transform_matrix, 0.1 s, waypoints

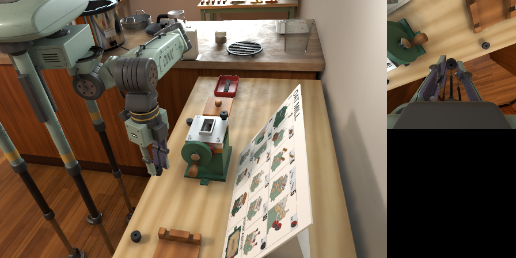R 550 -396 145, 0 0 -100, -50 -87 1, 23. Base. Camera 751 -908 645, -15 79 -60, 99 12 -9
matrix: 0.866 -0.499 -0.004 0.550 -0.499 -0.866 -0.005 -0.396 -0.001 0.006 -1.000 0.145; gripper: 0.023
base: 0.000 0.000 0.000

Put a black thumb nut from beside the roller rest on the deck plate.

matrix: 0.990 0.142 -0.005 0.569 0.142 -0.990 -0.002 -0.362 -0.005 0.001 -1.000 0.193; gripper: 0.014
